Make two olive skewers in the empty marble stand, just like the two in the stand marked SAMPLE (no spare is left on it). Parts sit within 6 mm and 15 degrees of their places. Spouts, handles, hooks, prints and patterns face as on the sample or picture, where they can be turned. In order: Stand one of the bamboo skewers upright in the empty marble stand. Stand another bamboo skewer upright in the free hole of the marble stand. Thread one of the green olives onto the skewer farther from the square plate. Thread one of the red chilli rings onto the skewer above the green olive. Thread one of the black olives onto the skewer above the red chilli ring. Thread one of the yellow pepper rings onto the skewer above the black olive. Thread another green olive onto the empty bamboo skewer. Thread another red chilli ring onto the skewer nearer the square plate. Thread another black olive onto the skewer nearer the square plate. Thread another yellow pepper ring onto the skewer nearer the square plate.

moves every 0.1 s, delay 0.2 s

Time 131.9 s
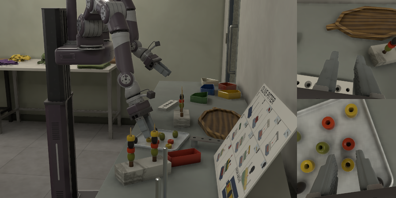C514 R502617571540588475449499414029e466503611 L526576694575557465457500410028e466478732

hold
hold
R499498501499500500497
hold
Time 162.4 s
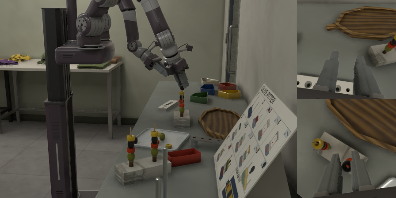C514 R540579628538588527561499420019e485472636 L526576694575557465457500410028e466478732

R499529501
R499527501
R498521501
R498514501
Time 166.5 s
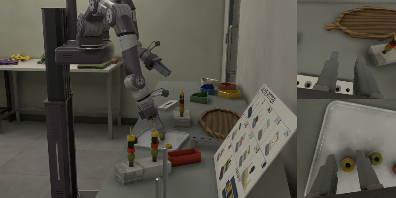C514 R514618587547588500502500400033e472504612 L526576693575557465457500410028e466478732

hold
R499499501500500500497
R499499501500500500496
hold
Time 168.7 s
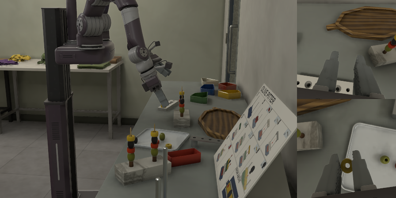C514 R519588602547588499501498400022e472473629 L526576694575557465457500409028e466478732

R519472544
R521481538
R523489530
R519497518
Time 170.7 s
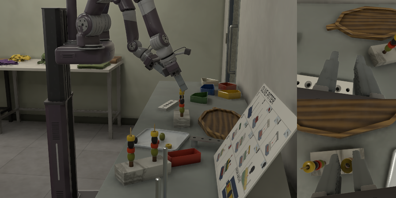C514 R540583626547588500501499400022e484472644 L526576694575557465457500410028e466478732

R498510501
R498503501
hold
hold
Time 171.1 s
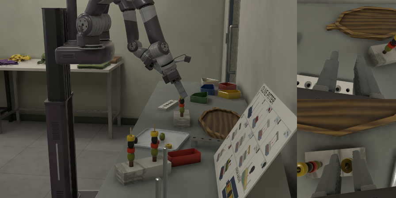C514 R540589626547588500501499400022e484477643 L526576694575557465457500410028e466478732

hold
R499500501500500500513
R499499501
R498497501
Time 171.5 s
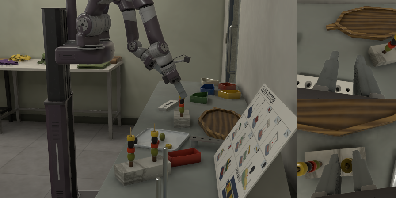C514 R540589626547588500501499400023e484477643 L526576694575557465457500410028e466478732

R496495502
R494492501
R490487501
R481475501
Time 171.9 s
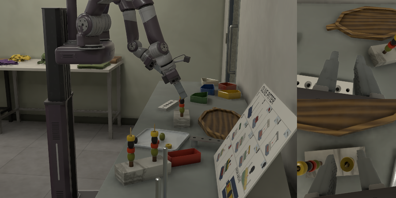C514 R539588626548588500501499400035e483475643 L526576694575557465457500410028e466478732

R472465501
R468463500
R469468501500500500525
R477477501
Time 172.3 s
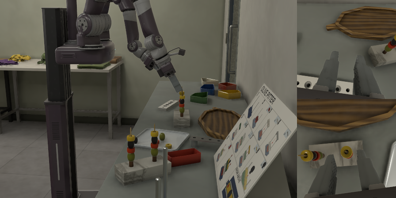C514 R531577626548588500501499400035e474464645 L527576694575557465457500410028e466478732

R485486501
R493494501
R497498501
hold
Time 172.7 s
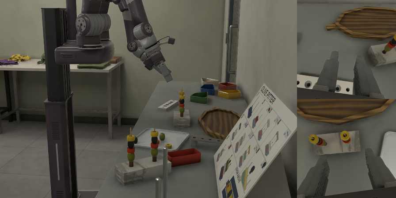C514 R522569626548588500501499400060e468457646 L526576694575557465457500410028e466478732

hold
hold
hold
hold
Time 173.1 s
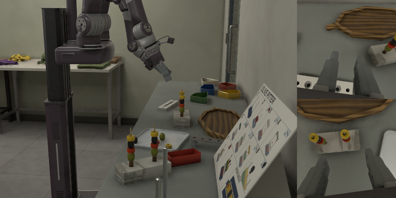C514 R522569626548588500501499400060e469457646 L526576694575557465457500410028e466478732

hold
hold
hold
hold
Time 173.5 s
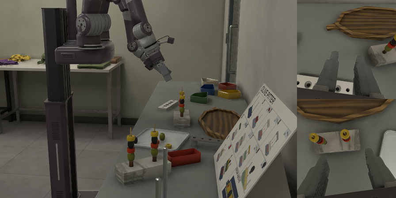C514 R522569626548588500501499400060e469457646 L526576694575557465457500410028e466478732

hold
hold
hold
hold
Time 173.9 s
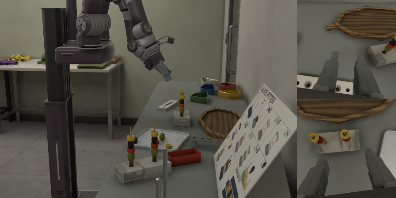C514 R522569626548588500501499400060e469457646 L526576694575557465457500410028e466478732

done
